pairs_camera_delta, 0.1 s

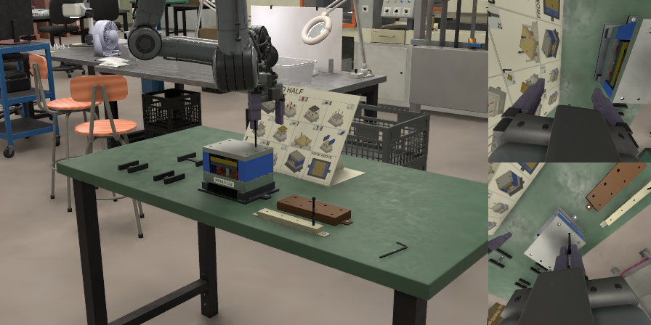R 30 -132 1772, 2 96 29, 22 27 -94, 9. L 71 -123 1978, 2 96 29, -78 20 -60, 94. Base. Camera 622, -2 -96 -29

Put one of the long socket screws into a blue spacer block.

R: position x=+0 y=+10 z=+3 rotation rx=+0.1 ry=+0.0 rz=+0.0 grip=-8 | L: position x=+0 y=+0 z=+0 | base forward=+0 left=+0 turn_left=+0.0
